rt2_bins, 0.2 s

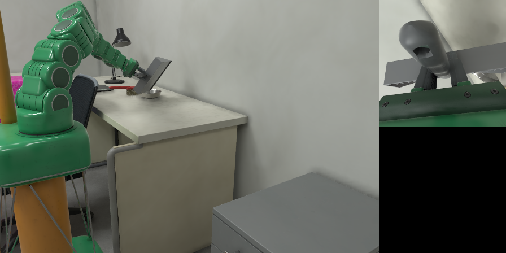R 683 575 932, 86 -7 -51, -44 40 -80, 26. Camera -97 -1087 1188, 53 80 -30, 84 -55 1

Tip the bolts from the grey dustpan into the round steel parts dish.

0 144 130 142 115 141 141 255
